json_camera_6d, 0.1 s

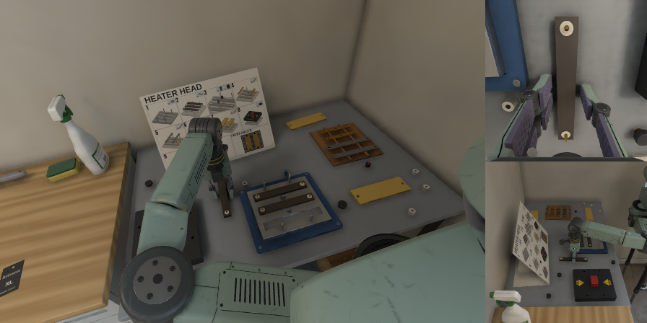R -65 98 755, 11 71 69, -97 23 -8, 37. Base. Camera 1459, -11 -71 -69
{"arm": {"position": [-0.065, 0.098, 0.755], "rotation": [0.218, 0.663, -0.716, -0.970, 0.229, -0.083], "gripper": 0.037}, "base": [0.000, 0.000, 0.000]}

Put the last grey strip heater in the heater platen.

{"arm": {"position": [-0.066, 0.098, 0.755], "rotation": [0.218, 0.663, -0.716, -0.970, 0.229, -0.083], "gripper": 0.016}, "base": [0.000, 0.000, 0.000]}
